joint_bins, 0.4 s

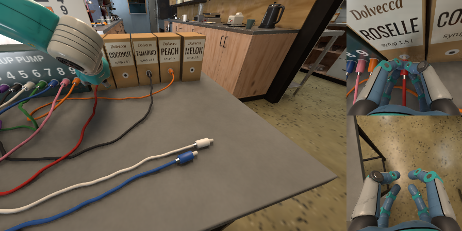R joints 115 106 -117 119 -95 45 -13, 469 -449 236, 59 6 -80, -49 -76 -42, 25, tips 0 -19 123, 19 0 123, 0 19 123, -19 0 123. L joints 80 48 -103 105 -153 85 62, 560 280 64, 72 42 -56, 67 -64 37, 7, tips 0 4 121, 5 0 121, 0 -16 122, -17 0 121. Torso joints 445. Base. Head 3 39. Camera 162 4 229, 78 4 -63, 5 -100 0

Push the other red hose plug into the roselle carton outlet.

128 128 128 128 128 128 128 51 128 128 128 128 128 128 128 128 128 128 128 128 128 128 128 126 128 126 127 0 128 121 120 121 128 117 128 136 117 135 128 119 128 128 128 128 128 128
